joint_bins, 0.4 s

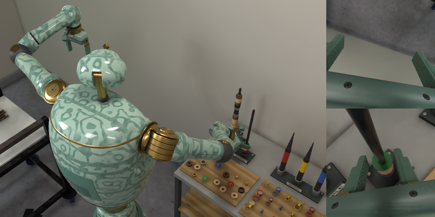R joints 54 32 -84 61 31 -75 -54, 597 -379 96, 55 -54 -64, -70 -72 1, 41. L joints 124 80 -100 103 154 -139 78, 373 459 478, 0 0 -100, 0 100 0, 110. Torso joints 432. Base. Camera -657 -718 1536, 60 40 -69, 55 -84 -1

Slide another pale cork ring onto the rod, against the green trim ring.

122 134 132 155 131 103 142 96 128 128 128 128 128 128 128 255 128 128 128 128
